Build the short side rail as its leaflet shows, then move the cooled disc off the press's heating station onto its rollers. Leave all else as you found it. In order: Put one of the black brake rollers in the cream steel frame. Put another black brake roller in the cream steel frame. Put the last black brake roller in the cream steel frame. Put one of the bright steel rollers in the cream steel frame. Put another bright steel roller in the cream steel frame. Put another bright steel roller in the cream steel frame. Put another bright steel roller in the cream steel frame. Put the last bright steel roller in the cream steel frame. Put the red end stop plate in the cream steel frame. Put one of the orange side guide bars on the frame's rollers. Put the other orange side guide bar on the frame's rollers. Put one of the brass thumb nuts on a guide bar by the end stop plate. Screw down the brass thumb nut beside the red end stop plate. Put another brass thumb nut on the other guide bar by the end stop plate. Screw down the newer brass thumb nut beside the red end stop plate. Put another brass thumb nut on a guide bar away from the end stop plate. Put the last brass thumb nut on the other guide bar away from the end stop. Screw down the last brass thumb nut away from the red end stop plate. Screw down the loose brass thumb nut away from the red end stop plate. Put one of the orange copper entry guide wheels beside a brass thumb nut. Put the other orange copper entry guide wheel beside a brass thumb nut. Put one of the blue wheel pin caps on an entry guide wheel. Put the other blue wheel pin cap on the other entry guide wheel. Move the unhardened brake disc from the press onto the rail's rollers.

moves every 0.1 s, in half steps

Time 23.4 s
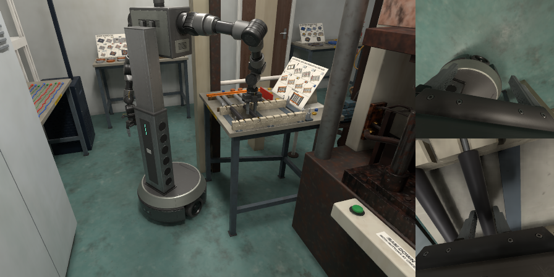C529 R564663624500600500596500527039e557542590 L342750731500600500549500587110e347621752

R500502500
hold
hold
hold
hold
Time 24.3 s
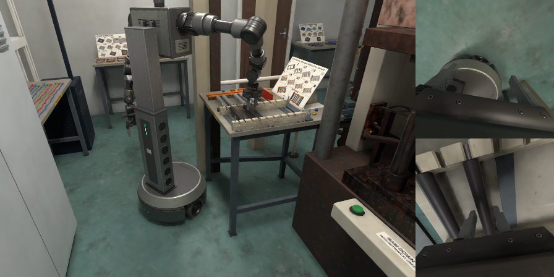C529 R565655626500600500596500527036e555539587 L342750731500600500549500587110e347621753

R522462575
R530484598
R534496603
R534502603e547528577
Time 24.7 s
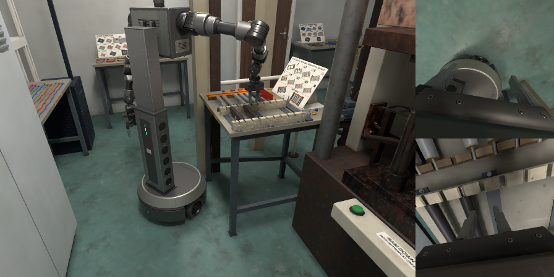C529 R571652646500600500596500527036e561543596 L342750731500600500549500587110e347621752

R530500602e545522586
R530498602
R528498601
R531500601
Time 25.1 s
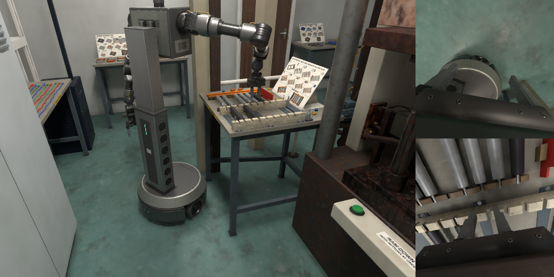C529 R576652667500600500596500527036e569548614 L341750731500600500549500587110e347621753

R531500603
R531500601
R529498600
R530498602
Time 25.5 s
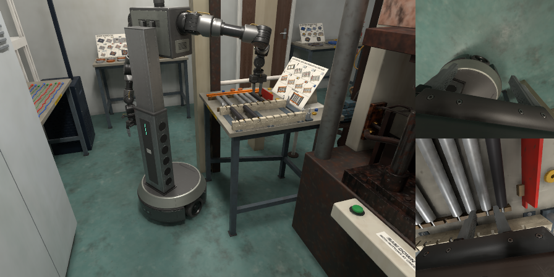C529 R583652688499600500596501527036e573552634 L342750731500600500549500587110e347621753

R530500602
R528510594
R524516579
R514514548
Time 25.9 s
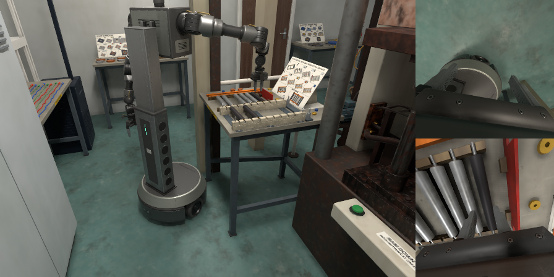C529 R588654706499600500596501527036e573555654 L342750731500600500549500587110e347621753

hold
hold
hold
hold
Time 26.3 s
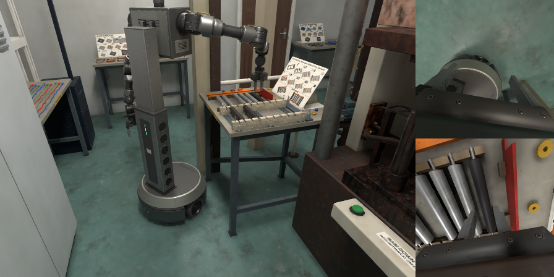C529 R588654707500600500596500527036e573556656 L342750731500600500549500587110e347621753

R502524501
R502548501
R500562500
R500562500
